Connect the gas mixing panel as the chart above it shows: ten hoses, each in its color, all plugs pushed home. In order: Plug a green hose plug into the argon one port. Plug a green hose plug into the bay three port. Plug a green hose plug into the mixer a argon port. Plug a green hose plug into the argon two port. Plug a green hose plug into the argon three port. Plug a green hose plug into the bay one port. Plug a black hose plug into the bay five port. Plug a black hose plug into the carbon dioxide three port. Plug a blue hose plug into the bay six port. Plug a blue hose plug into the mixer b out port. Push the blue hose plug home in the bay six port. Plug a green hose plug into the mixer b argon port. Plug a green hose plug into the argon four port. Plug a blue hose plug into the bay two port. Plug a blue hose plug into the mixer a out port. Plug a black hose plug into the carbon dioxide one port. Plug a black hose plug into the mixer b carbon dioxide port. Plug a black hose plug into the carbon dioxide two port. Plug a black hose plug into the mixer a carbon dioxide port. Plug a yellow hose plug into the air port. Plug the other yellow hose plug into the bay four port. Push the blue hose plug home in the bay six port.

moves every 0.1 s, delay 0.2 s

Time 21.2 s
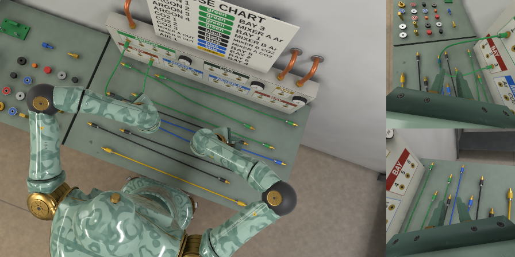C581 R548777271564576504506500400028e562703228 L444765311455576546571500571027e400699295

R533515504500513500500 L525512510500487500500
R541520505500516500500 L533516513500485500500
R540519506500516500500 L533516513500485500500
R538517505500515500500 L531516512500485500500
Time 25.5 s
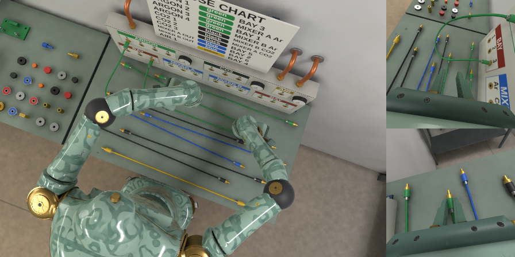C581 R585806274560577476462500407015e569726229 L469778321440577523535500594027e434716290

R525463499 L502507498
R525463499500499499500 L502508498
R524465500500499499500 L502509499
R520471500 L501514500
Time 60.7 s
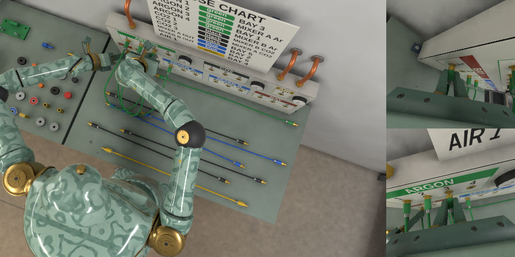C581 R466765357522577559594500465015e502710272 L435794369573555540566429475014e337736311

R506499514 L506500515
R505499510 L504500510
R502499502 L502499504e498506499
R500499497 L500499498
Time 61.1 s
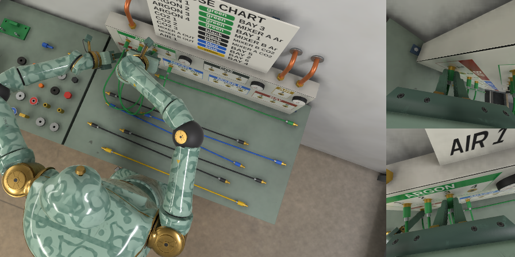C581 R466765358522578558594500465015e501711273 L436794370573556539567430475015e340734312

R500499496 L499499497
hold
hold
R500499496500501500514 L500499498500500500513
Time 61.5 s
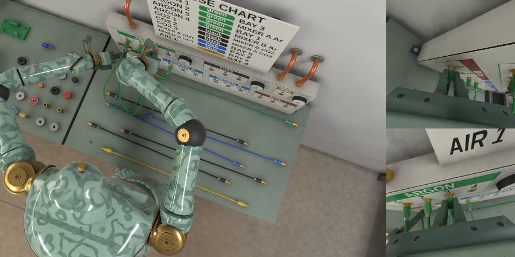C581 R466765358522577560594500465015e502710272 L436794370573555540566429475014e338736311

hold
R500498497
hold
R499499498 L498499499
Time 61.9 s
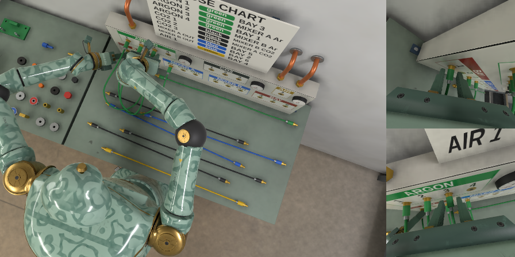C581 R466765357522577560594500465029e502710272 L436794369573555540566429475027e338736311

R496494488 L492495490
R492487477e508488493 L484490479
R488483468 L478488471
R486484465 L477488468
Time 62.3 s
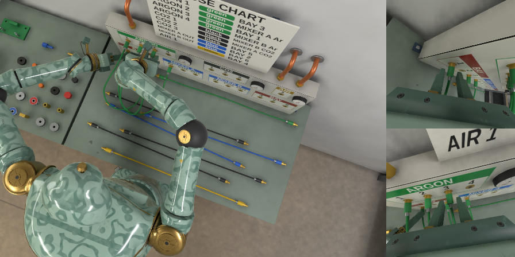C581 R465763354522577560594500465029e503708271 L433793367573555540566429475027e335736310

R487487464 L477489468501499502500
R489492465499502500500 L477489470501498505500
R492500471499505500500 L478487475502495509500
R495508477500507500500 L479487482503493513500
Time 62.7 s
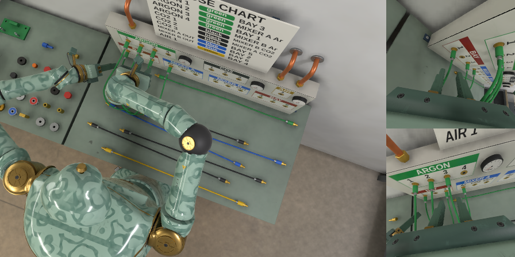C581 R460757339523576560593500464029e506700267 L423788354571556542568431475027e322737300

R498512479500508500500 L480487486503493515500
R500512480500509500500 L481488486503493515500
R503511480499510500500 L483488487503493514500
R508511480499511500500 L485488488503493513500
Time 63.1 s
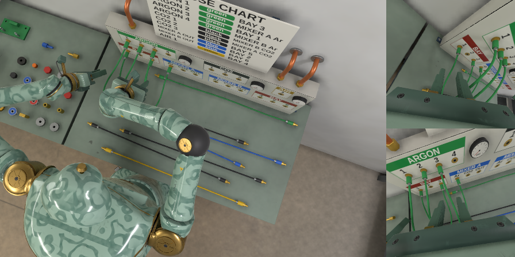C581 R458761329529576558589500455029e504697266 L413782346555566551582446480027e315734294

R514510481500513500500 L488489489502493512500
R518509481500514500500 L491490490501494511500
R523509480500515500500 L495491491501495510500
R528509480499517500500 L497492492501495509500
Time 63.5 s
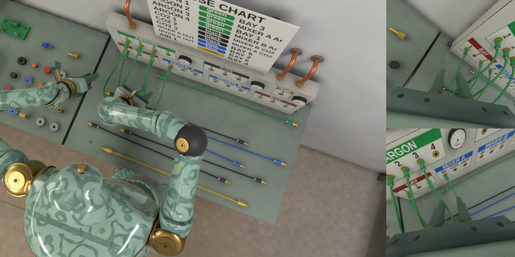C581 R462765320539576552579501439029e502696266 L407777341537572559592463487027e315731293

R530508480499517500500e512503498 L499492492500495508500e514485512
R530508480500518500500 L499492492500495508500
R531508480500518500500 L499491493500495508500
R531507479499518499500 L499492492500496508500
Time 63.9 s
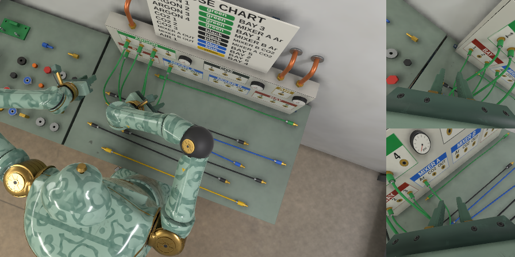C581 R474769311550577540562500421029e507696265 L406773338523575562597475494027e319726298

R530507479499517499500 L499492492500496508500
R530507480500517500500 L498491492500495507500
R530508479500518500500 L498491493500495507500
R529508479500518500500 L499491493500495508500
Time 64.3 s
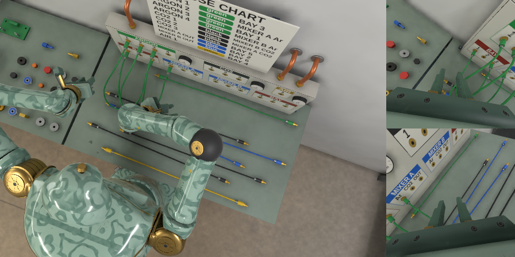C581 R488773303559576525538500408029e513697263 L405770335510577564599486500027e326720302

R529507480500518500500e520508494 L499492492500495508500
R527507481499516500500 L499492492500496507500
R516504487499510500500 L499495495500497504500
L499498498
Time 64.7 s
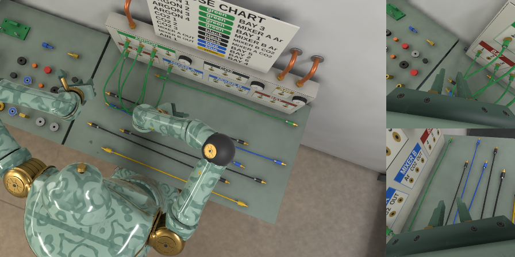C581 R501776294564577508512500401029e521699260 L404766331497577564600498508027e333713306

R500499500
hold
hold
hold
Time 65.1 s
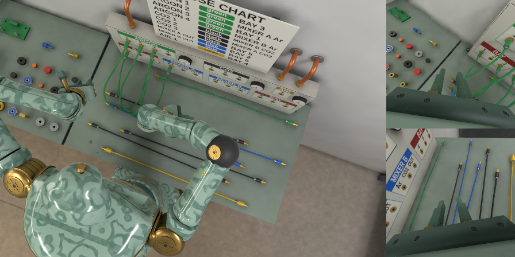C581 R504777292564577504506500400029e524700259 L404765331494577564600500510027e336710306

B500498500
B501490500
B502478500
B503466500
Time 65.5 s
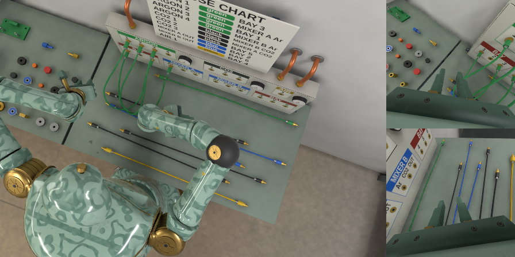C581 R504777292564577504506500400029e525700259 L405765330494577564600500509027e336710306

B503456500
B504449500
B505444501
B505439501
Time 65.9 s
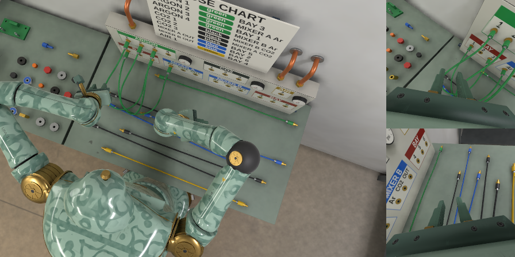C581 R520777287564577504506500400029e538700255 L421765326494577564600500509027e350711302

B505438500
B505439500
B504443500
B504448500
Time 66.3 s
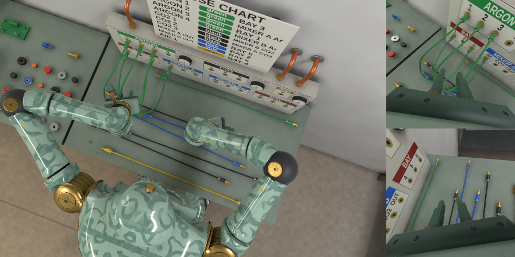C581 R546777280564577504506500400029e563700248 L446765318494577564600500510027e375710295

B504456500
B503466500
B502476500
B501488500
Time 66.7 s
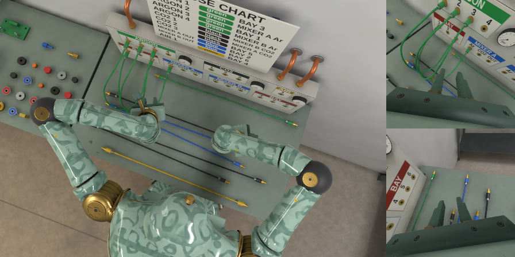C581 R567777274564577504506500400029e585700242 L467765313494577564600500510027e397710289

hold
hold
hold
hold
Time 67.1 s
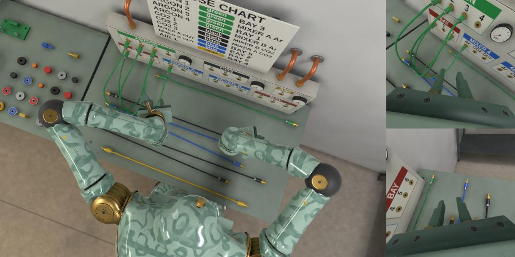C581 R571777273564577504506500400029e591700240 L471765312494577564600500510027e403710287

R500500499
hold
hold
hold
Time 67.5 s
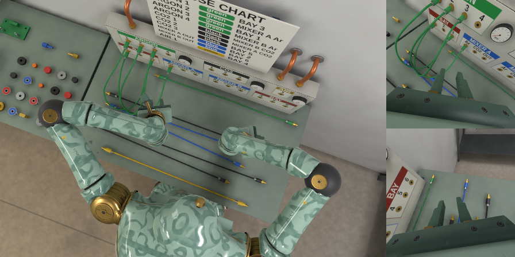C581 R571777273564577504506500400029e591700240 L471765312494577564600500510027e403710287

R491507503500506500497 L502499499
R481515507500513500500 L503499498
R476519508500515500500 L502500499
R476519508501515500500 L502500499
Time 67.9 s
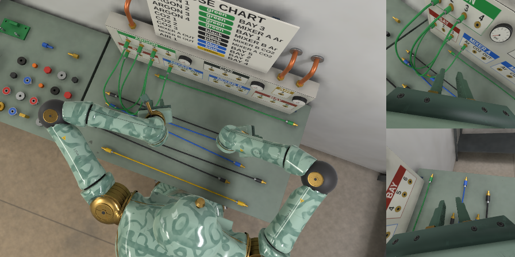C581 R568779274564577500500500400026e589702242 L472765311494577564600500510027e403710287

R476519508501516500500 L503499498
R477520508500515500500 L504499498
R481523506500512500500 L503500498
R488525504501509500500 L502500499
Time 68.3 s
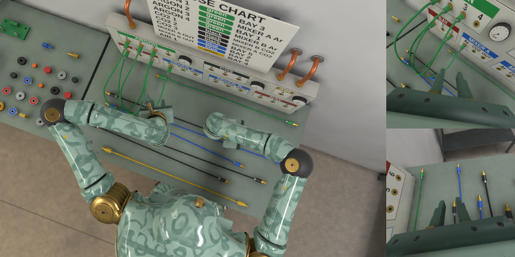C581 R557788278563576484476500403026e578711251 L473765311494577564600500510027e405710288

R496526500501505501500
R502525498
R503517499
R501508500
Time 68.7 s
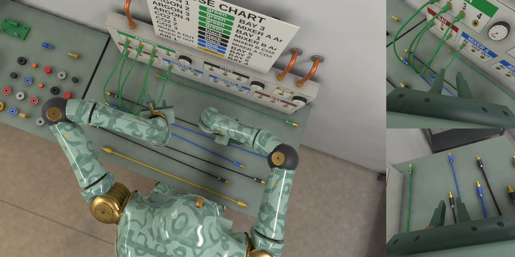C581 R553799279560576477464500407026e572722255 L474765311494577564600500510027e406710289

R500502499
hold
hold
hold
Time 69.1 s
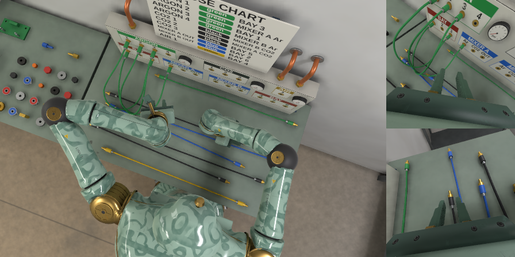C581 R554803279560577477465500406026e572725256 L473765311494577564600500510027e406710289

R506510498
R511521497500501500500
R509522497e506519500
R503517499
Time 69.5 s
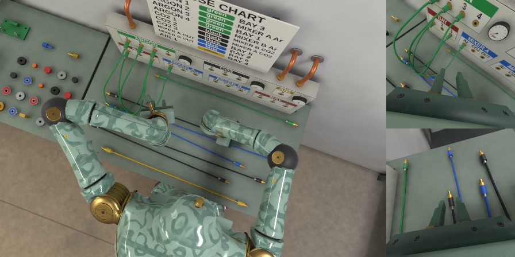C581 R555806278560577477465500406026e573726255 L473765311494577564600500510027e406710288

R500511499
R500506499
hold
R500501500
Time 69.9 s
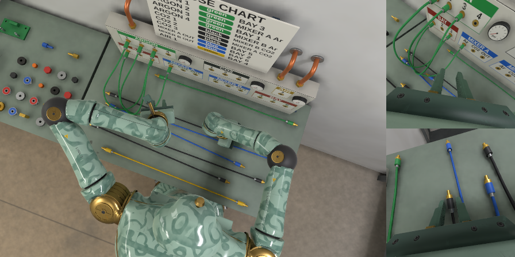C581 R557813278560577477464500407026e574732256 L473765311494577564600500510027e406710288

R500501500500500500474
hold
hold
hold
hold
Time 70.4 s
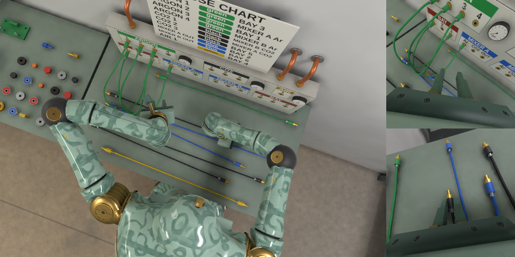C581 R557813278560576477464500407015e574733256 L473765310494577564600500510027e406710289

hold
R501488499
R504474499 L501500499500498500500
R512469496 L502501498500493500500
R520471493 L504503498500488500500
R527473492 L506505499500485501500e529489508
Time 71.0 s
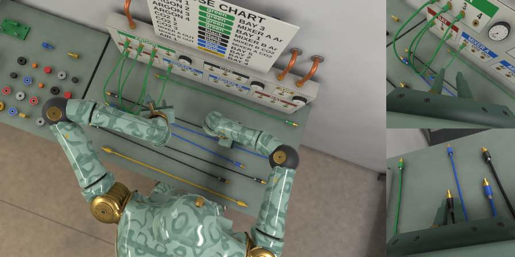C581 R558807278560577477464500407015e576728255 L474766311493577564599500511027e407709289

R530475491 L506505498500483501500e531487507
R532475490 L506504497500482500500
R532475490 L505505497500482500500e529494505
R531476490 L506505498500481500500e528494504
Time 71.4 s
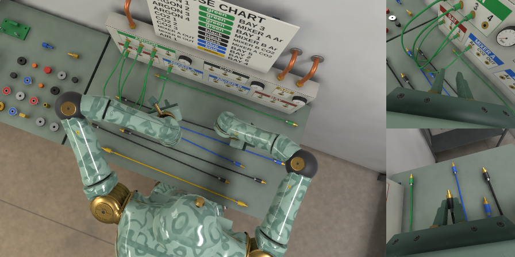C581 R569796275560577477464500407015e586718249 L476768310479577561595500532027e418705292

R531476490 L506505498500481500500e527499504
R532475490499499499500 L506505497500482500500e525503504
R532475490 L506505496500482500500
R531475490 L507505496500482500500
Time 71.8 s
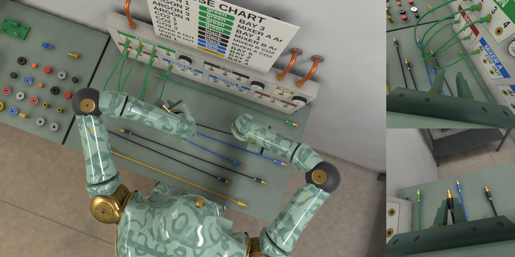C581 R583785270560577477464500407015e597708240 L478770309463577552582500558027e431704294

R531475490 L507506497500482500500e521501501
R531475490 L507506497500482500500e520500500
R531476491e515488473 L507506496500483500500e517504502
R527478492 L506510496500484500500e514512504
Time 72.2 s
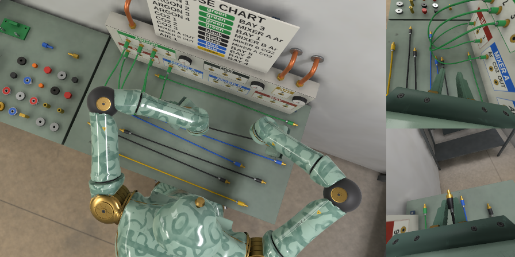C581 R596774266560577477465500406015e605700229 L481773308450577540562500578027e441705295

R523482492 L505515497501487500500
R518485494 L503521499501490500500
R512489496 L502527499500493500500
R507494498 L501533499500496500500
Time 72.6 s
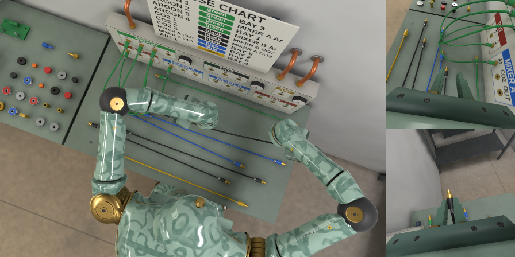C581 R609765262560577477465500406015e610695218 L484778306441576527542500591027e448710296

R503497499 L501537500
L500538500
L499536499
L500524499500500499500
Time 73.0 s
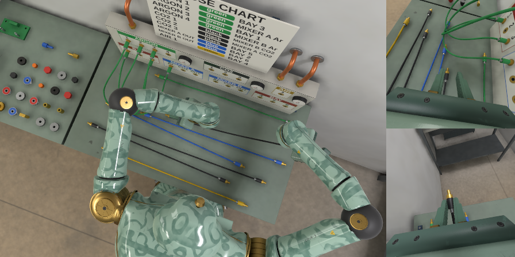C581 R612762261560577477465500406015e611693215 L485792306439576523535500594027e451720299

L500511499
L500504500
hold
hold
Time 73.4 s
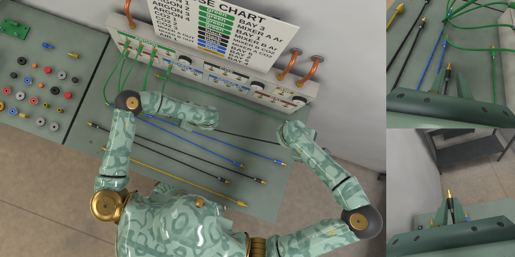C581 R612762261560577477465500406015e611693215 L485803306440576522535500594027e453728299

hold
L495511499500499500500e496511501
L491521500500497500500e494519502
L493523500
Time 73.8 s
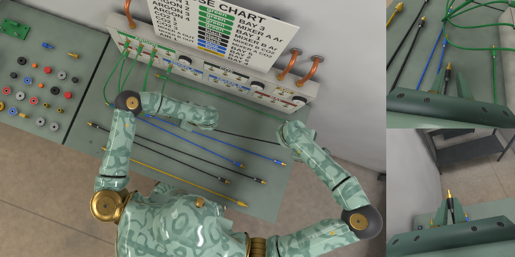C581 R612762261560577477465500406015e611693215 L485804306440577522535500594027e452728300

L497518500
L499511499
L500506499
hold
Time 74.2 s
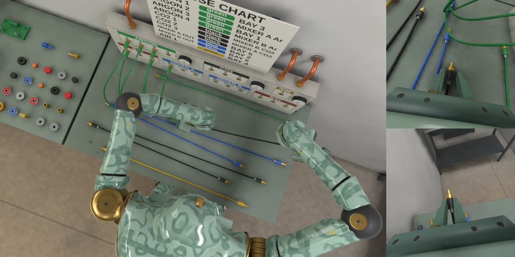C581 R612762261560577477465500406015e611693215 L483813306439577521532500595027e451736300

L500501500500500500473
hold
hold
hold
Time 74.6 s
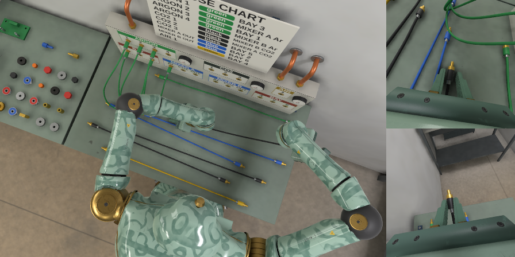C581 R612762261560577477465500406015e611693215 L483814306439576521532500595015e452737300

hold
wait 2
R499505500500499500500 L500487498500501500500
R498511500500497500500 L502473498500503500500
R499509500500492500500 L502465500500508500500
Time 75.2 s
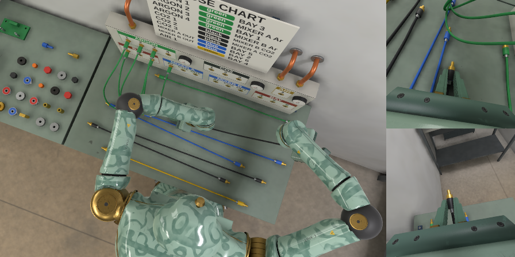C581 R612762261560577477465500406015e611693215 L483813306439576521532500595014e452737300

R500504501501487500500 L502463501499514500500
R500500501501484500500 L502463502499517500500
R500499501500483500500 L502463502500518500500e491471496
R500499502500482500500 L503464502500518500500
